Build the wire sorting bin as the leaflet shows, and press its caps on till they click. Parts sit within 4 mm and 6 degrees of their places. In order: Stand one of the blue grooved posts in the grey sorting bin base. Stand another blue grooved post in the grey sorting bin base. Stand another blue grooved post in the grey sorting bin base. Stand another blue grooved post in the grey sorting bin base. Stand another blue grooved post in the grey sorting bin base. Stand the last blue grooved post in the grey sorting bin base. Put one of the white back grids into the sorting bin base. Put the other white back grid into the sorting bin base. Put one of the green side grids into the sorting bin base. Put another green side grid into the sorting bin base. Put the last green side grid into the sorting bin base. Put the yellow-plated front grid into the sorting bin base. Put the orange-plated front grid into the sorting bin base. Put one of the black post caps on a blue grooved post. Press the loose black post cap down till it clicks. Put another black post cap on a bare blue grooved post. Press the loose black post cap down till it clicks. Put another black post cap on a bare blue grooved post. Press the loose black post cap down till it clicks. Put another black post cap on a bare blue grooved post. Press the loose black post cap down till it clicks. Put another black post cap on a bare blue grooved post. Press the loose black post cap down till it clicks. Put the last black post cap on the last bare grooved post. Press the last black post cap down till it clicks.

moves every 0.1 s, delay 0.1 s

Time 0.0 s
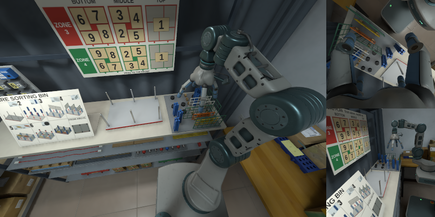C549 R542595353500600500400500504160t500407658i593500658m500593658r407500658e566546287

hold
R500497500
R500490500e500491500
R500482500e500482500
R500478500e500477500
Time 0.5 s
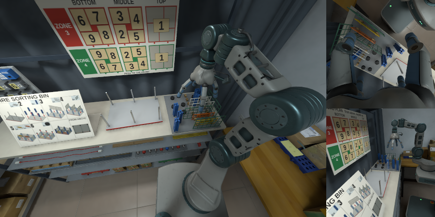C549 R542594353500600500400500504160t500407658i593500658m500593658r407500658e566546287

R500479500e500478500
R500483500e500480499
R500491500e500488499
hold
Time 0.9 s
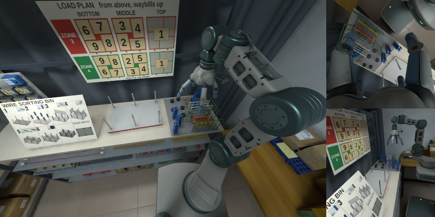C549 R542595353500600500400500504160t500407658i593500658m500593658r407500658e566547287

hold
hold
hold
hold
B495500506
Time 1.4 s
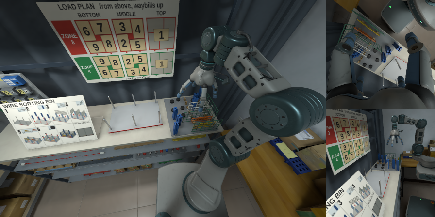C549 R542595353500600500400500504160t500407658i593500658m500593658r407500658e566546287

B485500519
B474499536
B463498550
R499499499 B455497560
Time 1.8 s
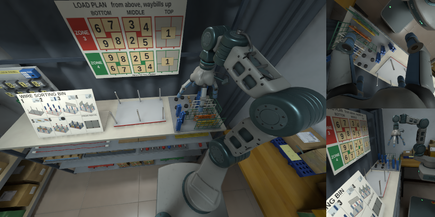C549 R542595352500600500400500503160t500407658i593500658m500593658r407500658e566546286

R499499498 B449497566
B446497569
B446497569
B450497566
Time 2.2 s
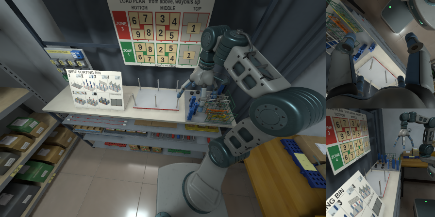C549 R542595352500600500400500504160t500407658i593500658m500593658r407500658e568546289

B456497558
B464498545
B474499531
R502500502 B486499516
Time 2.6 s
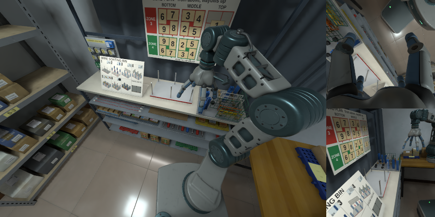C549 R542594353500600500400500504160t500407658i593500658m500593658r407500658e567546288

B499499508
R501501502 B510500513
B519500529
B528501547
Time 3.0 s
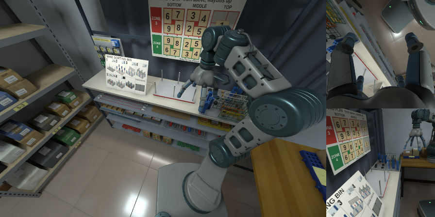C549 R542595353500600500400500504160t500407658i593500658m500593658r407500658e566546285

R498500501 B536502559
B541502567
B545503570
B546503574
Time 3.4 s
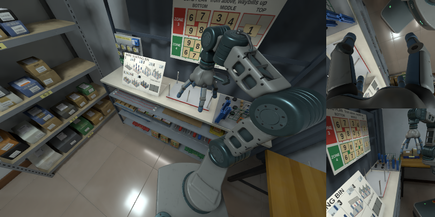C549 R542595353500600500400500504160t500407658i593500658m500593658r407500658e566546287

B546503573
B543503566
B537502558
B530502547
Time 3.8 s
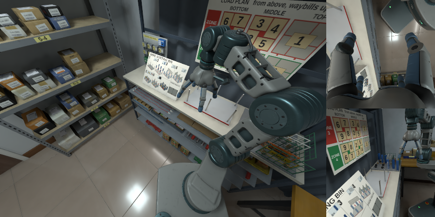C549 R542595352500600500400500503160t500407658i593500658m500593658r407500658e567546284

B522501534
B513501518
R501500499 B505501502
R502499498 B503501489
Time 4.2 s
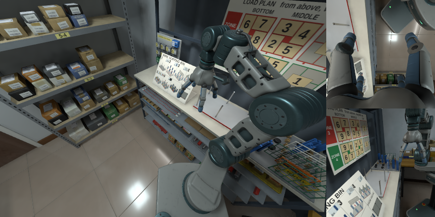C549 R542595353500600500400500504160t500407658i593500658m500593658r407500658e566546287

B505500478
B509500466
R501501501 B513500456
B516500447
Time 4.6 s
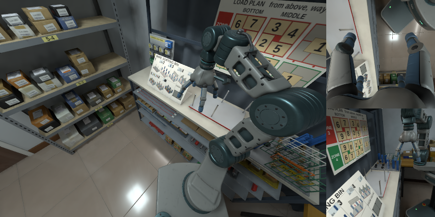C549 R543595353500600500400500504160t500407658i593500658m500593658r407500658e566546287

B518499439
B520499432
R501500500 B522499427
B524499423
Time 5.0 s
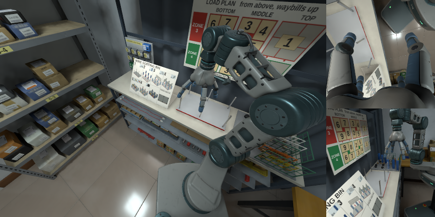C549 R543595353500600500400500504160t500407658i593500658m500593658r407500658e565546286

B524499420
B524498419
B524498420
B523498424
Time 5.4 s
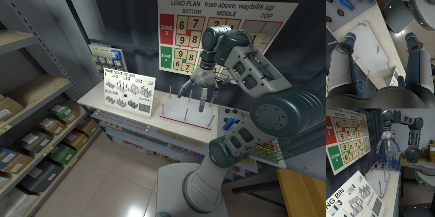C549 R543595353500600500400500504160t500407658i593500658m500593658r407500658e566546286

B521499430
B520499436
B518499443
B515499451
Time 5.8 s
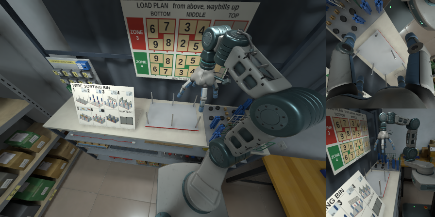C549 R543595353500600500400500504160t500407658i593500658m500593658r407500658e565546286

B511499463
R499499499 B508500475
B505500486
R498500500
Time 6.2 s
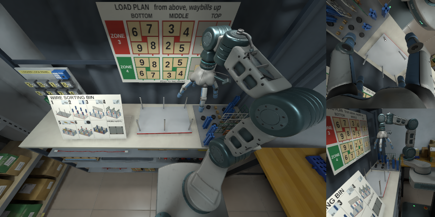C549 R543595353500600500400500504160t500407658i593500658m500593658r407500658e566546286

hold
hold
hold
hold
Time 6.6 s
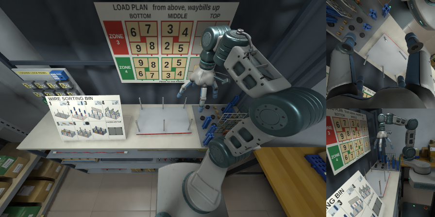C549 R542595353500600500400500504160t500407658i593500658m500593658r407500658e566546287

hold
Ri501500499r499500499
Ri508500496r492500496
Ri518500491r482500491
Ri526500484r474500484
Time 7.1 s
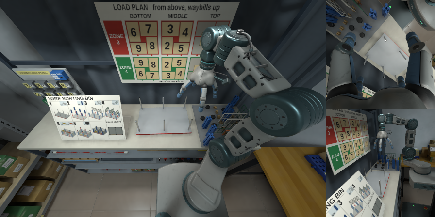C549 R542595353500600500400500504160t500407658i597500656m500593658r403500656e566546287

Ri520500487r480500487
Ri514500490r486500490
Ri508500493r492500493
hold
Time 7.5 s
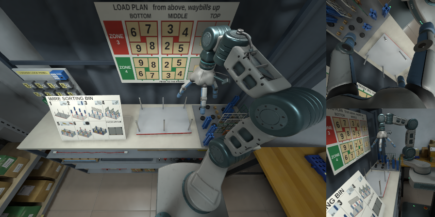C549 R542595353500600500400500504160t500407658i622500640m500593658r378500640e566546287

hold
R508507495500498500500t500509500m500491500
R518515488500495500500t500512500m500488500
R529522482500493500500t500511500m500489500
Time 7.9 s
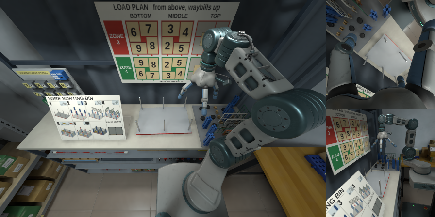C549 R546598350500600500400500500153t500415658i624500638m500586658r376500638e568547283

R534527478500491500500t500511499m500490499
R537530476500490500500t500511500m500489500
R538531475500490500500t500511500m500489500
R538530475500490500500t500512500m500489500
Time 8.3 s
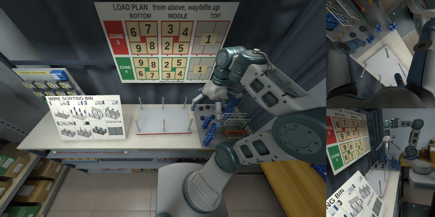C549 R559609342500600500401500488129t500427658i624500638m500575658r376500638e573547273

R536529477500491500500t500511500m500489500
R528523482500493500500t500511500m500489500
R520516487500495499500t500512500m500489500
R510508493t500512500m500489500
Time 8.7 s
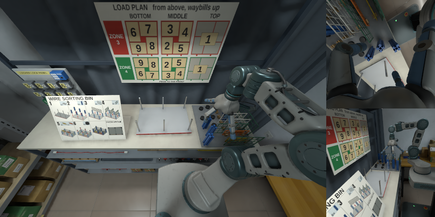C549 R573620332499600500403499475099t500442658i624500638m500561658r376500638e575548261

Rt500512500m500488500
Rt500512500m500488500
Rt500512500m500488500
Rt500513500m500487500
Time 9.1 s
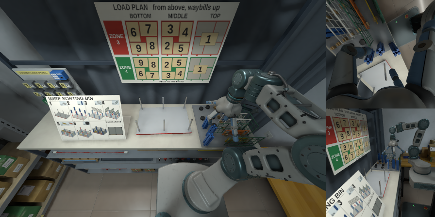C549 R574621332500600500403500475070t500458658i624500638m500547658r376500638e576548260

Rt500513500m500487500
Rt500512500m500487500
Rt500506500m500487500
Rt500503499m500496499
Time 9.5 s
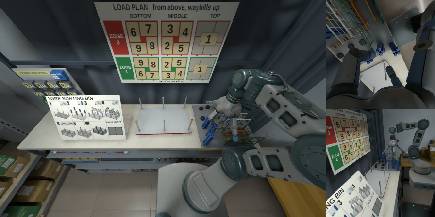C549 R574621332500600500403500475044t500471658i624500638m500534658r376500638e576548260

Rt500507497i498500501m500490496r502500501
R500502500t500503499i499500500m500496498r501500500
R501513500t500506498i497500502m500489497r503500502
R501525500500501500500t500508497i495500504m500485495r505500504
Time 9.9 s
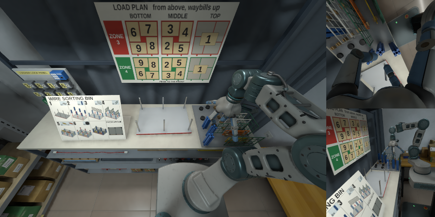C549 R574622332500600500403500475030t500476656i622500639m500525656r378500639e576548260

R501535500t500510495i495500504m500484493r505500504
R501538500t500494502i502500499m500507503r498500499
R500532500t500490504i505500496r497500498
R500523500t500496504m500507506r495500496
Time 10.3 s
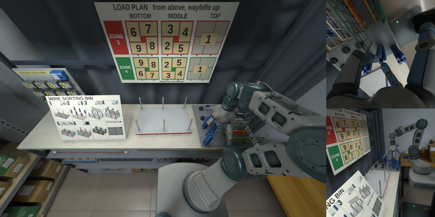C549 R574636332500600499403500476018t500480654i621500641m500517653r379500641e576548263

R500512500t500499501m500505502
R500504500500499500500t500504499i499500501m500494498r501500500
Rt500503500i501500500m500496500r499500499
Rt500503501m500497501
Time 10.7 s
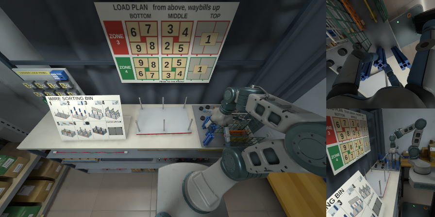C549 R574641332500600499403500475025t500478656i623500639m500522656r378500639e575547266

Rt500499500m500499500
Rt500504497i497500503m500492495r504500503
R500498500t500509494i494500506m500484491r507500506
R500489500t500511494i493500506m500484491
R499478500t500511495i493500506r507500505
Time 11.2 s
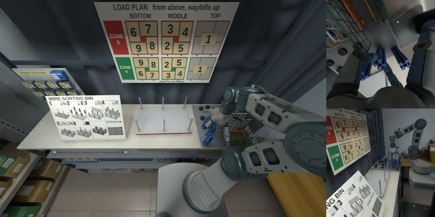C549 R574641332500600500403500475021t500479656i622500640m500519656r379500641e575547266

R495466499t500510496i493500505r507500505
R488460498500501500500i493500505r507500505
R474465495500503500500i493500505r507500505
R460475493500505500500i493500505r507500505
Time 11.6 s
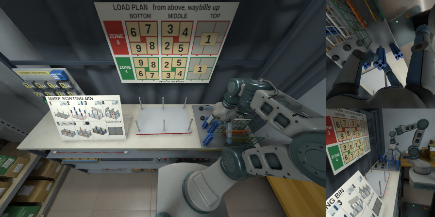C549 R572628331500600500403500475020t500480656i613500647m500519656r387500647e576548261

R452481492500505500500i493500505r507500504
R450483493499505501500i496500503r507500504e510502511
R450483495499505501500i499500500r508500504
R450483497499505501500i503500498r507500504
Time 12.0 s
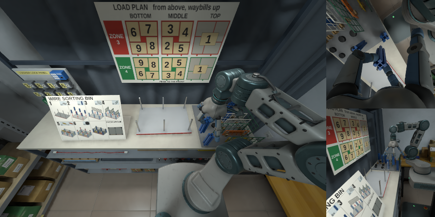C549 R554618329500600501402501483020t500480656i606500652m500519656r395500652e580551261

R449483502499505500500
R450483506500505500500
R451484510500505501500
R452484513500505501500
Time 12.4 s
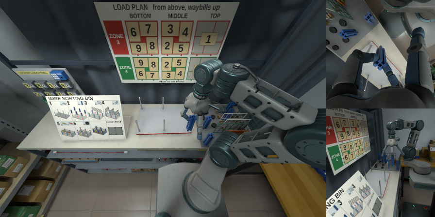C549 R533611329501600500400501490020t500480656i608500651m500519656r402500656e578550274

R453483517500505500500
R454484519500505500500
R456485518500505500500
R460487516500505501500
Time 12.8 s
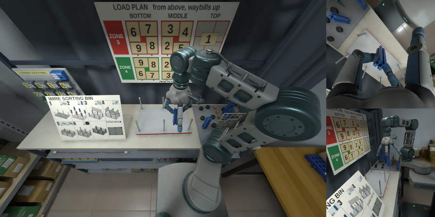C549 R513604336500600500400500498020t500480656i609500651m500519656r402500656e565547287

R471497512501503501500
R483506507
R494506503501501500500
R498502501
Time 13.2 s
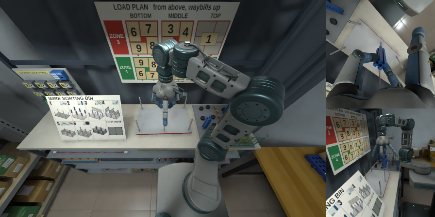C549 R500602341500600500400500503020t500480656i609500651m500519656r402500656e555546295

hold
hold
hold
hold
hold
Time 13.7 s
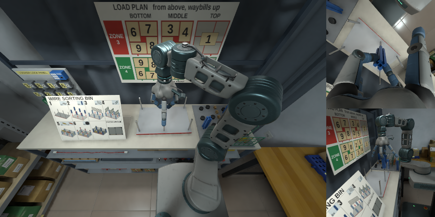C549 R499603342500600500400500504020t500480656i609500651m500519656r402500656e554546295

R500500500500500500500
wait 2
R501501500500498500500
R501502500500497500500
R501503500500496500500
R500503500500496500500
R500504500
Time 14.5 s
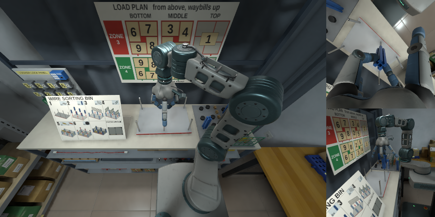C549 R500604342500600500400500500020t500480656i609500651m500519656r402500656e554546295

R500505500
R500507500
R501509500
R500513500
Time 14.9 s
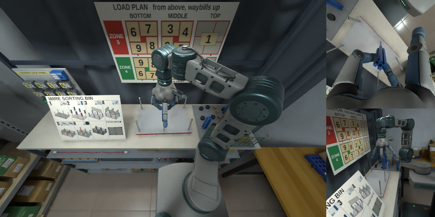C549 R500607342500600500400500498020t500480656i609500651m500519656r402500656e555546295

R500515500
R500511500
hold
hold
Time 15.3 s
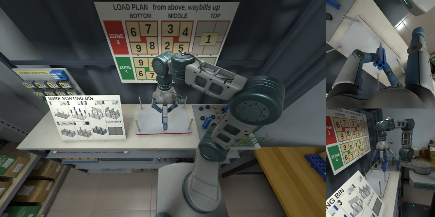C549 R500612342500600500400500498020t500480656i609500651m500519656r402500656e555546295

hold
R500510500
R499522499
R499535499
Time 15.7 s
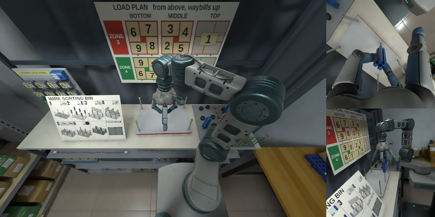C549 R500616342500600500400500498020t500480656i609500651m500519656r402500656e555546296

R500543499
R501544500
R500540500
R500529500
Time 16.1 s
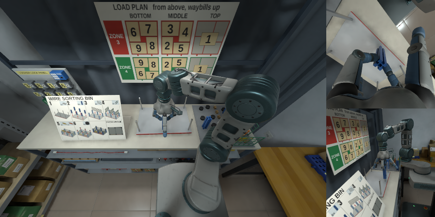C549 R500634342500600500400500498020t500480656i609500651m500519656r402500656e552546298

R500519500
R501509500
hold
hold
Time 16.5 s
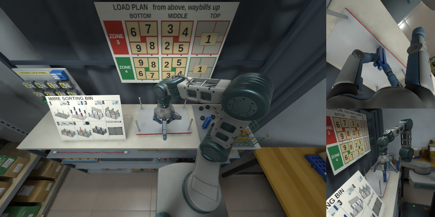C549 R500639342500600500400500498020t500480656i609500651m500519656r402500656e551547299

hold
hold
R499500494
R498500488500501500500
R497501484
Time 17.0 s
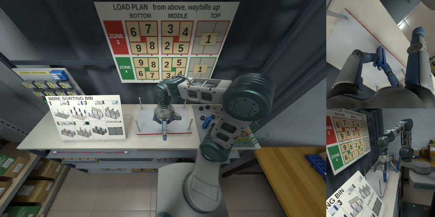C549 R499639341500600501400500499020t500480656i609500651m500519656r402500656e551547298

R496500480
R496500480499500500500
R496499483m500489495
R497500486500501500500t500503499m500496499
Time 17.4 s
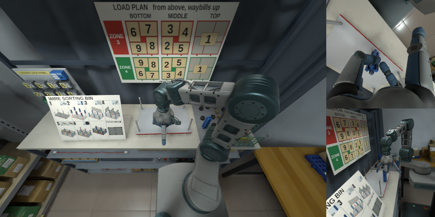C549 R498639333500600500400500500000t500489652i609500651m500506649r402500656e554546296

R498500487
Rt500494506i515500487m500511509r474500482
R500500497t500492505m500511507
Rt500495504m500510507
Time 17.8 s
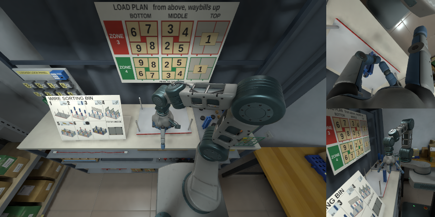C549 R497639330500600501400500500004t500486655i615500646m500509653r391500649e555546295

R500500500t500501499i505500496m500499500r492500494
R500499500t500499500i502500498m500502501r497500497
R500489502t500501501
R500477505t500500501
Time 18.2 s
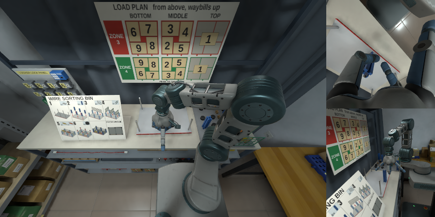C549 R498639329500600500400500500012t500483657i623500639m500514656r376500638e555546295

R501472517
R502475529500499500500
R504486539
R505498541500498500500
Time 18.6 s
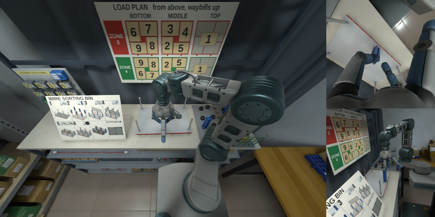C549 R498628338500600500400500499014t500484657i624500638m500516657r376500638e555546295

R504513530
R502524515
R500528505
R500525501
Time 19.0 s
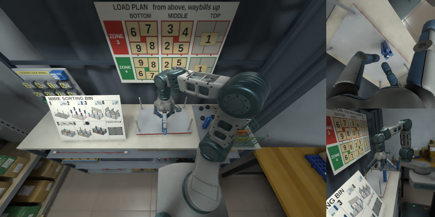C549 R500634349500600500400500498014t500484657i624500638m500516657r376500638e550547301

R499516495
R499506490501501500500
R498500488
R498500488
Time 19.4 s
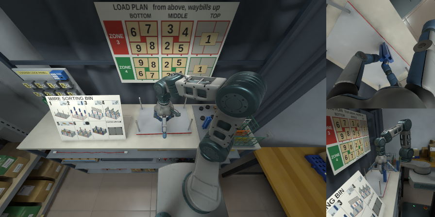C549 R499640347500600501400500499014t500484657i624500638m500517657r376500638e548547302

R498500486
R498500481499500499500
R498501480499501499500
R498501480
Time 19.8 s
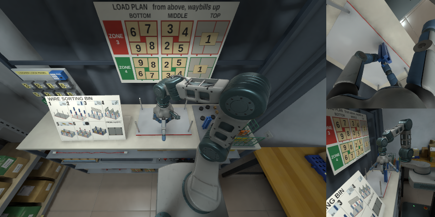C549 R498640342500600501400500499016t500482658i624500638m500517657r376500638e550547299

R498500481t500502499
R498501481t500503499
R498501485
Rt500504499
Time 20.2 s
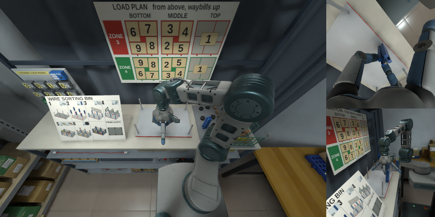C549 R498640338500600502400500500016t500482658i624500638m500517657r376500638e551546297

R500501496498501500500
R501501499t500504499
R501501499
hold
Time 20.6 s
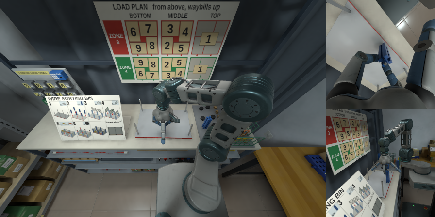C549 R498640339500600501400500500015t500484658i624500638m500517657r376500638e551546298

Rt500503499m500499500
hold
Rm500498500
Rt500502499
hold
